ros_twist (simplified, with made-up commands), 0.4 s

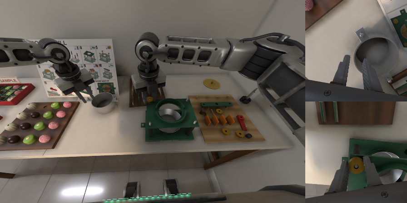R 410 -8 974, 0 0 -100, 30 -95 0, 29. L 451 273 954, 1 0 -100, 67 -74 0, 25. Base. Camera 118 -4 1295, 66 -4 -75, -6 -100 0

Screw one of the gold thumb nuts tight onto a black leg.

right_twist: {linear: {x: 0.001, y: 0.001, z: -0.001}, angular: {x: 0.00, y: 0.00, z: -2.09}}
right_gripper: {position: 0.017}
left_twist: {linear: {x: 0.000, y: 0.000, z: 0.000}, angular: {x: 0.00, y: 0.00, z: 0.00}}
left_gripper: {position: 0.025}
cmd_vel: {linear: {x: 0.000, y: 0.000}, angular: {z: 0.000}}
